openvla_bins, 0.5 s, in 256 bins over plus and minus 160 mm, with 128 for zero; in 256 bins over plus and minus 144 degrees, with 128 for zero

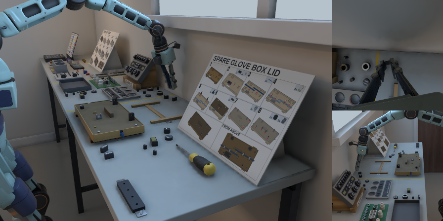R 27 -127 1413, 26 82 51, 69 21 -69, 19. Base. Camera 422, -1 -94 -33

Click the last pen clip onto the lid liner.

56 138 56 128 110 121 1 128 128 128
